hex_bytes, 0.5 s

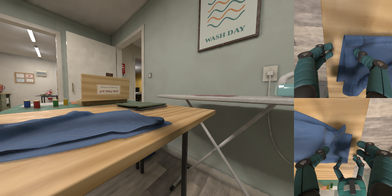R -328 23 123, -16 97 20, -72 2 -70, 66, tips 0 -42 146, 12 41 147, -12 41 147. L -431 86 203, -1 100 5, 71 -3 70, 49, tips 0 34 145, 12 -32 147, -12 -32 147. Base. Camera 110, 0 6 100, 100 0 0

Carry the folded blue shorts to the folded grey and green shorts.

8008008008008008007998008008008008008008008008008638008198157F68009F18007F3803800800800800800800800800800
